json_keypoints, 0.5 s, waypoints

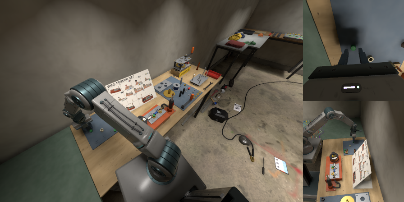R 563 313 55, 0 0 -100, 19 -98 0, 32. Base. Camera -9 108 765, 57 -36 -73, -54 -84 0
{"arm": {"points": [563.0, 312.7, 174.7, 557.7, 338.0, 54.7, 567.6, 287.3, 54.7]}, "base": [0.0, 0.0, 0.000]}

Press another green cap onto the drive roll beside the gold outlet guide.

{"arm": {"points": [562.4, 313.0, 142.1, 557.3, 338.4, 22.1, 567.2, 287.6, 22.1]}}
